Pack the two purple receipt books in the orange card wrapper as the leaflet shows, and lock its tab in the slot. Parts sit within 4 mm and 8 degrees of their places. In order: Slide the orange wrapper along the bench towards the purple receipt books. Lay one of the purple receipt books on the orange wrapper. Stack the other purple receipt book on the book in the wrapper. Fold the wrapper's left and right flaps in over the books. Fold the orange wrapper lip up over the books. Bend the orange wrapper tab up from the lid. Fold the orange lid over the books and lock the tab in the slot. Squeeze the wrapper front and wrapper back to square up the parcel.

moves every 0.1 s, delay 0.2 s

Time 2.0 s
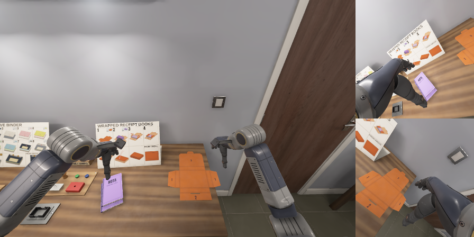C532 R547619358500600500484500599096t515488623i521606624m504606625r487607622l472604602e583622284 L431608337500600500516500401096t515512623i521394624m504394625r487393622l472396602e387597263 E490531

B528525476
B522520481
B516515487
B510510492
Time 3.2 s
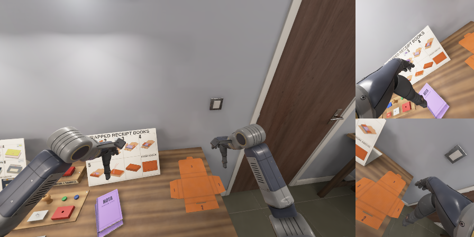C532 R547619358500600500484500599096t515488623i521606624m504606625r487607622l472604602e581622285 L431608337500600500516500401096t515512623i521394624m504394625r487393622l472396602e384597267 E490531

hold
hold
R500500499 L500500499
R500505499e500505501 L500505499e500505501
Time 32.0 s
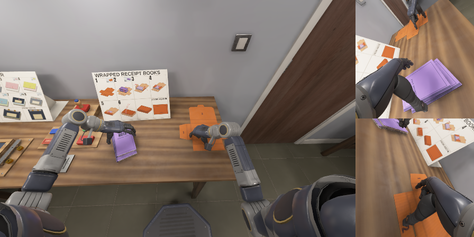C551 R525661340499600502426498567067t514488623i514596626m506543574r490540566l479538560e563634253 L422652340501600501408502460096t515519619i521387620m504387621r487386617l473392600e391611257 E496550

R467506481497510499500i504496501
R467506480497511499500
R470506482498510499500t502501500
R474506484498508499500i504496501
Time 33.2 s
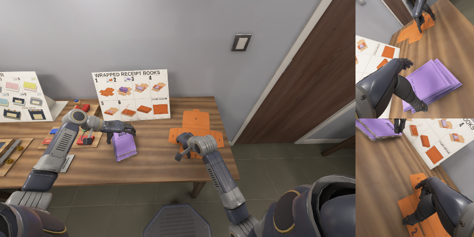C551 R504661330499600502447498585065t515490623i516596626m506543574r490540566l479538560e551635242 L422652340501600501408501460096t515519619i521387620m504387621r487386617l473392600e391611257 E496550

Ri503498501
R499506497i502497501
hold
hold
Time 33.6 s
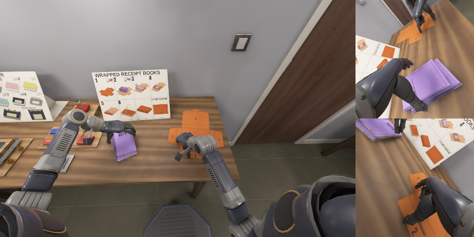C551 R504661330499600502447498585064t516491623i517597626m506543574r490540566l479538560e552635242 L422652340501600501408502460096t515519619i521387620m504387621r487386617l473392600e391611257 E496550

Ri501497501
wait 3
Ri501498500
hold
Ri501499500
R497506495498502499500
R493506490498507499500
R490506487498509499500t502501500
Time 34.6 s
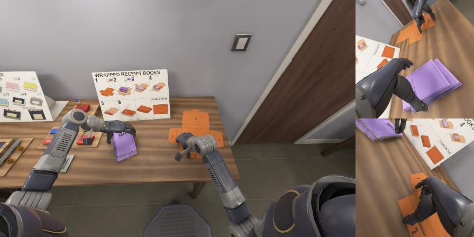C551 R504661330499600502447498585064t515491623i516597626m506543574r490540566l479538560e552635242 L422652340501600501408502460096t515519619i521387620m504387621r487386617l473392600e391611257 E496550

R492506489i502496501
R497505494498501500500
Ri502494502
Ri502493502
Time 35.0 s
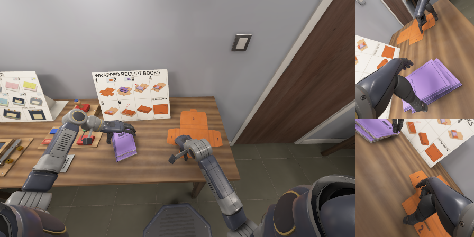C551 R501661327500600502455498590065t514492623i515600625m506543574r490540566l479538560e550635239 L422652340501600501408502460096t515519619i521387620m504387621r487386617l473392600e391610257 E496550

hold
Rt503501501i502493502
hold
Rt503501500
hold
Rt502500499i502494501
hold
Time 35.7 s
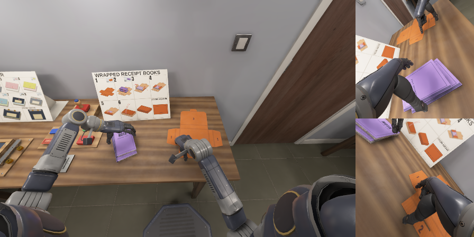C551 R501661327499600502456498590065t516492623i515599626m506543574r490540566l479538560e549635239 L422652340501600501408502460096t515519619i521387620m504387621r487386617l473392600e391610257 E496550

Rt501500500i502495501
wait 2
Rt501500500
Ri502494501
hold
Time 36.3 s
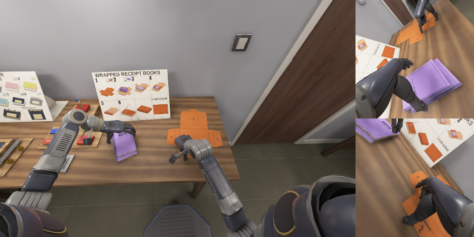C551 R501661327499600502456498590065t517491623i516599625m506543574r490540566l479538560e549635238 L422652340501600501408502460096t515519619i521387620m504387621r487386617l473392600e391610257 E496550

hold
Ri501493502
hold
Rt502500500i502492502
Ri502492502
hold
R497505493498505499500
R493505490498513499500
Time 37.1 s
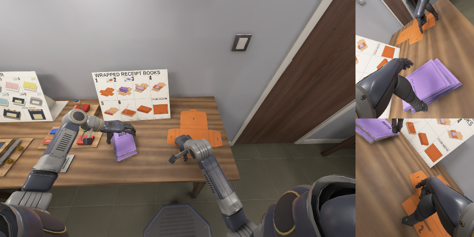C551 R501661327499600502456498590065t518491622i515599626m506543574r490540566l479538560e549635238 L422652340501600501408502460096t515519619i521387620m504387621r487386617l473392600e391610257 E496550

R493505490498512500500
hold
Ri501493501
R500505497498500499500
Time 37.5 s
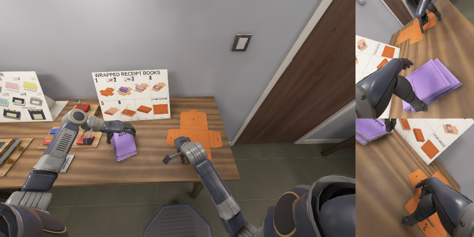C551 R499661325499600502469498595066t517491622i516599626m506543574r490540566l479538560e549635237 L422652340501600501408502460096t515519619i521387620m504387621r487386617l473392600e391611257 E496550

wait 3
Ri501492502
hold
Ri500492502
hold
hold
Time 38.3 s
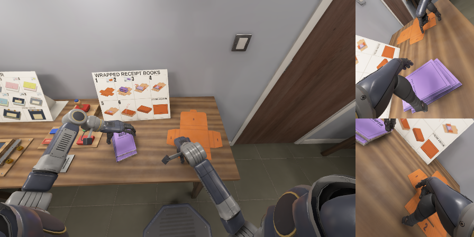C551 R499661325499600502469498595066t518491622i516599626m506543574r490540566l479538560e549635237 L422652340501600501408502460096t515519619i521387620m504387621r487386617l473392600e391610257 E496550

hold
Rt500501500
hold
hold
hold
Ri501493501
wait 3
Ri501492502
hold
hold
R498505496498506500500
R496505495498513500500
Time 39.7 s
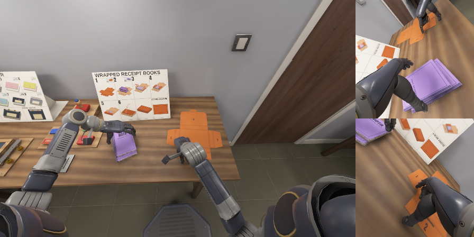C551 R499661325499600502469498595066t518491622i515599625m506543574r490540566l479538560e549635237 L422652340501600501408502460096t515519619i521387620m504387621r487386617l473392600e391610257 E496550

R496505495498512499500
hold
hold
hold
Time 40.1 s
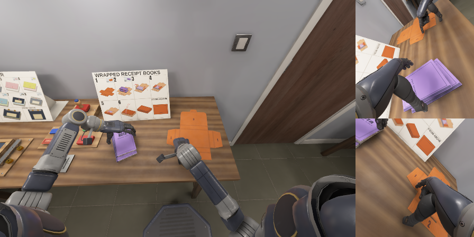C551 R497661324500600502482498598065t517491622i516599625m506543574r490540566l479538560e551635240 L422652340501600501408502460096t515519619i521387620m504387621r487386617l473392600e391610257 E496550

hold
hold
Ri499492501
hold
hold
L502499499
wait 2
L501500500
Ri500492502
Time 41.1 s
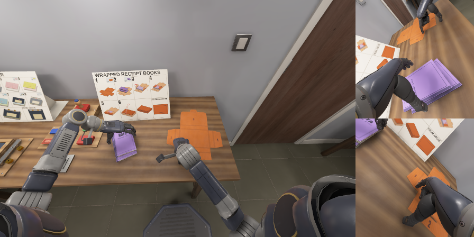C551 R497661324500600502482498598065t517491622i515599625m506543574r490540566l479538560e552635241 L423652340501600501408502460096t515519619i521387620m504387621r487386617l473392600e391611257 E496550

hold
hold
hold
hold
hold
hold
hold
Rt502500500
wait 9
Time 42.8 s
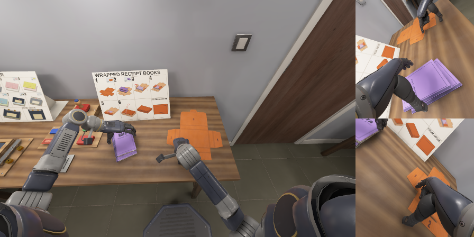C551 R497661324500600502482498598065t518491622i515599625m506543574r490540566l479538560e551635241 L423652340501600501408502460096t515519619i521387620m504387621r487386617l473392600e391611257 E496550

hold
hold
hold
Ri499492501
hold
hold
L501499499
Ri500492502
hold
Rt501501501
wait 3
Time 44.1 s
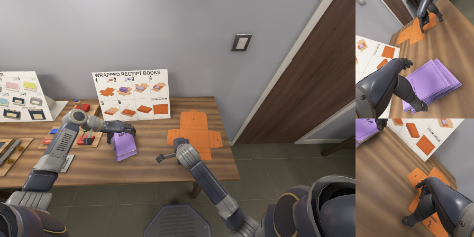C551 R497661324500600502482498598065t518491622i515599626m506543574r490540566l479538560e552635241 L423652340501600501408502460096t515519619i521387620m504387621r487386617l473392600e391611257 E496550

R502504498t499503501
R501495500t498513502i500488501
R501487502498500500500t498516496i500488496e517498531
R502484503t498515491i500493493
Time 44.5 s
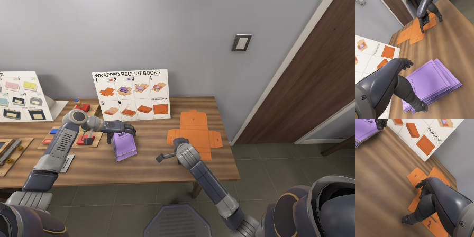C551 R497661324500600502482498598063t518493623i515598626m506543574r490540566l479538560e552635241 L423652340501600501408502460096t515519619i521387620m504387621r487386617l473392600e391611257 E496550

R505486503499499500500t499512485i500493485
R513490503498496500500t500508488i501491485
R525492505497492500500t500505491i500496492
R537494508496489499500t500504495i500497495
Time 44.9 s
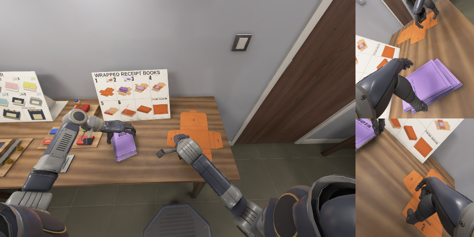C551 R498655325500600500480500598035t516512613i515582616m506543574r490540566l479538560e557635251 L423652340501600501408502460096t515519619i521387620m504387621r487386617l473392600e391611257 E496550

R544495510496487499500t498502498i500499498
R550496512496485498500t500501499
R552497512497483498500
R551500511498483498500e522496511
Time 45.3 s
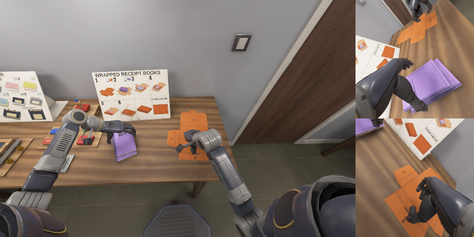C551 R515653329502600494464506593028t515517607i516577608m506543574r490540566l479538560e557635248 L423652340501600501408502460096t515519619i521387620m504387621r487386617l473392600e391611257 E496550

R548502510498484499500e525494511
R545504509499486499500e523493509
R541506509500487500500
R539509509500487500500
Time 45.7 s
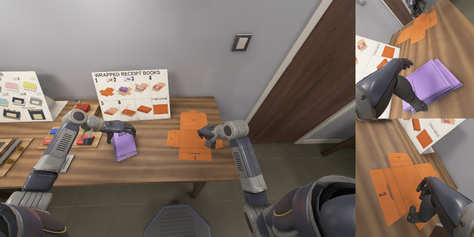C551 R536653334506599491443510582028t516517606i516577608m506543574r490540566l479538560e565633251 L422652340501600501408502460096t515519619i521387620m504387621r487386617l473392600e391611257 E496550

R539511509500487500500
R539512509500487500500
R536512508500488500500
R522513505500492500500
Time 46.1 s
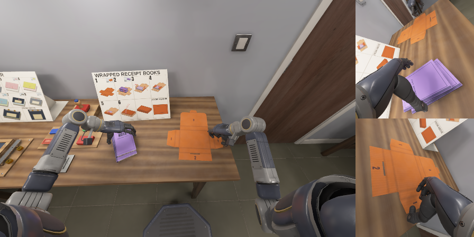C551 R554657338507599492428510569028t516517606i516577608m506543574r490540566l479538560e574630254 L422652340501600501408502460096t515519619i521387620m504387621r487386617l473392600e391611257 E496550

R506514503
R499513501
R498511499
R500507498
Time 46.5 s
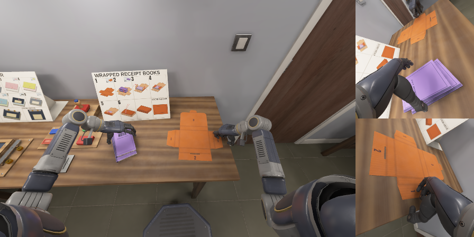C551 R561663341507599493422510562028t516517606i516577608m506543574r490540566l479538560e578628257 L422652340501600501408501460096t515519619i521387620m504387621r487386617l473392600e390611256 E496550

R500504498
hold
hold
R500504494500501499500i499501503
R500503489500502499500
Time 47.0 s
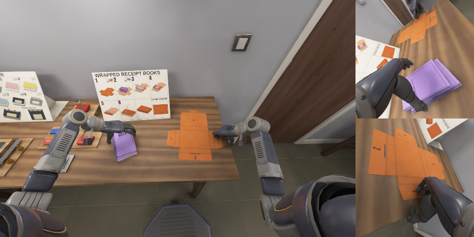C551 R561665341507600494422510562028t516517606i516576606m506543574r490540566l479538560e578629256 L422652340501600501408502460096t515519619i521387620m504387621r487386617l473392600e391611257 E496550

R500503486499502499500
R499504486498502499500
R499504487498502499500i499501503
R500504487499502499500
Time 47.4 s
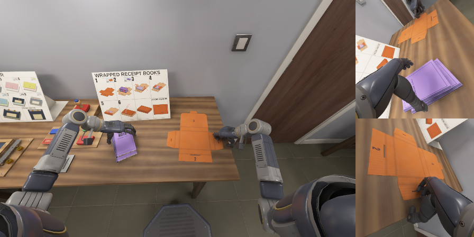C551 R561665338507600494424509564028t516517606i516576607m506543574r490540566l479538560e575630253 L423652340501600501408502460096t515519619i521387620m504387621r487386617l473392600e391611257 E496550

hold
R500505495
hold
hold
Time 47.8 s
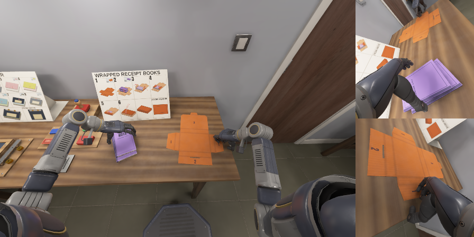C551 R561664335507600494426509566028t516517606i516577607m506543574r490540566l479538560e571632250 L423652340501600501408502460096t515519619i521387620m504387621r487386617l473392600e391611257 E496550

R500504496 L500504501500499500500
Ri500500503 L499509503500498500500
R500503497 L499511503
L500511502500499501500
Ri500500502 L501511501
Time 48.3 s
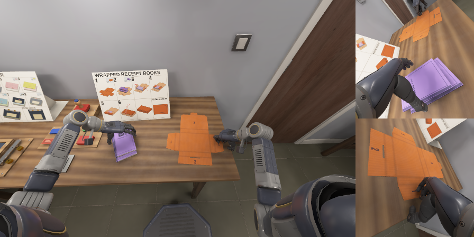C551 R561664334507600494426509566028t516517606i516577608m506543574r490540566l479538560e571632250 L422654341501600501409502459096t515519619i521387620m504387621r487386617l473392600e391611257 E496550

L501510500
L500506499
Ri500500501
L501499499
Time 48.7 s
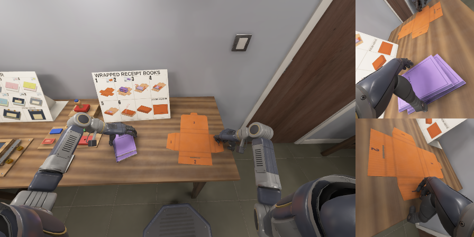C551 R561664334507600494426509566028t516517606i516577608m506543574r490540566l479538560e571632250 L422659342501600501409501458096t515519619i521387620m504387621r487386617l473392600e393612257 E496550

hold
Lt500496502i500504502m500504502r500503502l499507504
Lt500494503i500505503m500504503r500504503
Lm500504503
Ri500499501 Lt500495503i500504503m500504503r500504503l500505503
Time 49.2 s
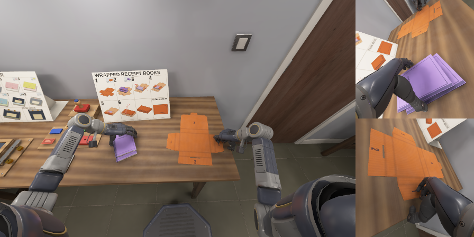C551 R561664334507600494426509566028t516517606i516577608m506543574r490540566l479538560e571632250 L422659341501600501409501458096t515519620i521387620m504387621r487386617l473394601e393613257 E496550

Lt500495502i500505502m500506501r500505502l500506503
Lt500493503i500505502m500506501r500506501
R500504498499500500500 Lt500493502m500505500r500506501
Lt501497501i500498499m500501500r500506500l500504501
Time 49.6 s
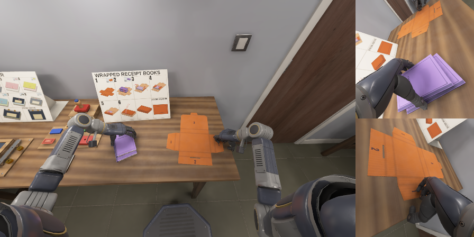C551 R561664334507600494426510566028t516517606i516577608m506543574r490540566l479538560e571632250 L422659342500600501409501458096t515516622i521393624m504393625r488391621l472404607e393613257 E496550

Lt501490503i500501500m500502500r500504500l500493497
Lt501483505i500505502m500504501r500502500
Lt500476506i500509503m500506501r500504501
Lt500478505
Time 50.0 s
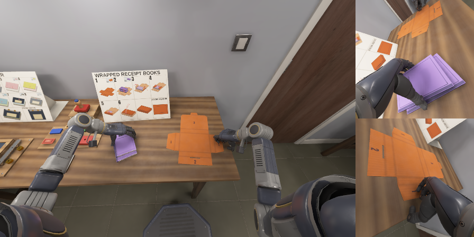C551 R561664334507600494426509566028t516517606i516576607m506543574r490540566l479538560e571632250 L422659342500600500409500458096t515516621i521394624m504396625r488396621l473408608e393612257 E496550

Lt500477505i500511503m500509500l500501500
hold
hold
Lm500508501
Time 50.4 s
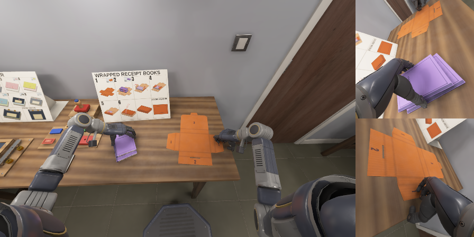C551 R561664334507600494426509566028t516517606i516576607m506543574r490540566l479538560e571632250 L422659342500600500409500458096t515513623i521395624m504396625r487396621l473401605e393612258 E496550

L501500499
L501495499
L501490499
L501486500
L503486500500499500500t498478505
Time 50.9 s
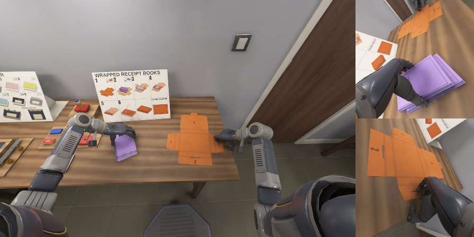C551 R561664334507600494426509566028t516517606i516576607m506543574r490540566l479538560e571632250 L422659341500600500409500458096t515513623i521395625m504396625r487396621l472402605e393612257 E496550

Ri500501502 L514485499500496500500
L527486499500492500500e502503497
L541487499500487500500e506507497
L550488500500484500500e510510500
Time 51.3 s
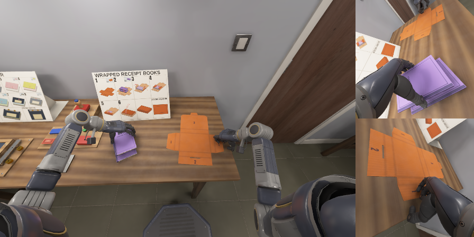C551 R561664334507600494426509566028t516517606i516576607m506543574r490540566l479538560e571632250 L424653341500600500410501456096t515513623i521396625m504396625r487396621l472402605e392612257 E496550

L554491500500484499500t502489501i500505501m500504500r500502500l500502501e514511503
L551494500500485500500t501513497i500497498m500502499r500502500l499494497e515510506
L532497499501490500500t501513497i500498498m500504499r500504500l500495498e510507505
L512499499t500512497m500504500r500504500
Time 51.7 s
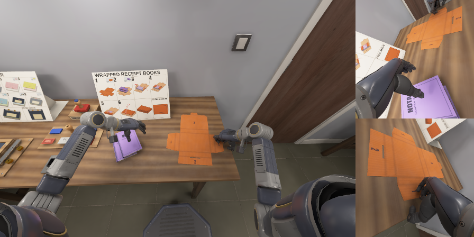C551 R561664334507600494426509566028t516517606i516577607m506543574r490540566l479538560e571632250 L444648342501600500422501438070t514491628i521406627m504405626r488401622l472402605e396615257 E496550

Lt500502498i500502499m500505500r500504500
Lt500498499i500505500m500505500r500504500l500502501
R500500499500500500500 L500500499t500496500i500505500m500505500r500504500l500503502
Lt500494500i500506500m500505500r500504500
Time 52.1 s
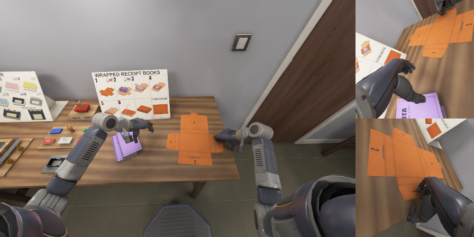C551 R561664334507600494426509566028t516517606i516577607m506543574r490540566l479538560e571632250 L452647342500600501427501431080t515502625i521404625m504410625r488405622l472397603e399617258 E496550

L501499499t500494500i500505500m500505500r500504500l500499500
Lt500495500i500505500m500505500r500504500l500504502
Lt500495500i500505500m500505500r500505500
Lt500495500i500505500m500505500r500505500l500502501
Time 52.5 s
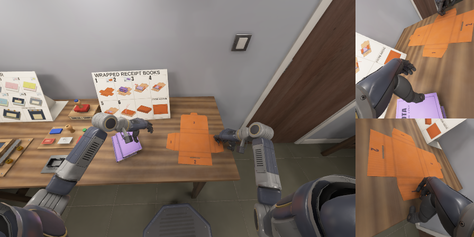C551 R560664334506600494426508566028t516517606i516576608m506543574r490540566l479538560e571632250 L452647341501600501427501431067t515496624i521412625m504416625r488410622l472400605e398617258 E496550

Ri499501500 Lt500495500i500505500m500505500r500505500l500503502
Lt500495500i500505500m500505500r500505500l500504502
Lt500495500i500505500m500505500r500505500
Ri500501500 Lt500496500i500505500m500505500r500505500
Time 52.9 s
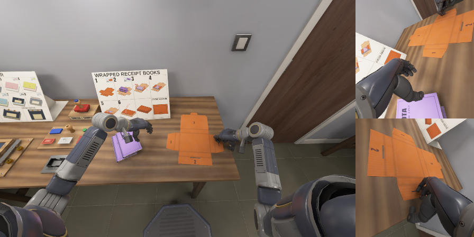C551 R560664334506600494426509566028t516517606i516576608m506543574r490540566l479538560e571632250 L452647342501600501427501431056t515491624i521418625m504422625r488416622l472403606e398617258 E496550

R500500499 Lt500496500i500505500m500505500r500505500l500504501
Lt500496500i500505500m500505500r500505500
Lt500496500i500505500m500505500r500505500l500505501
Lt500496500i500505500m500505500r500505500l500507501
